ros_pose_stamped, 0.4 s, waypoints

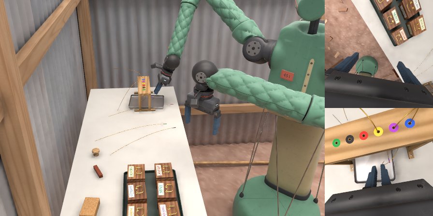R 338 -727 868, 31 -32 -90, -71 -70 0, 12. L 783 -115 1092, 0 0 -100, 0 -100 0, 110. Camera 1665 442 1740, -67 -56 -49, -65 76 0
right_pose: {position: {x: 0.3378, y: -0.7266, z: 0.8682}, orientation: {x: 0.899, y: -0.374, z: 0.208, w: 0.089}}
right_gripper: {position: 0.0120}
left_pose: {position: {x: 0.7831, y: -0.1152, z: 1.0917}, orientation: {x: -1.000, y: 0.000, z: 0.001, w: 0.001}}
left_gripper: {position: 0.1100}

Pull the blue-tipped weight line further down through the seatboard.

right_pose: {position: {x: 0.3413, y: -0.7190, z: 0.8670}, orientation: {x: 0.909, y: -0.379, z: 0.162, w: 0.065}}
left_pose: {position: {x: 0.7832, y: -0.1145, z: 1.0917}, orientation: {x: -1.000, y: 0.000, z: 0.000, w: 0.001}}
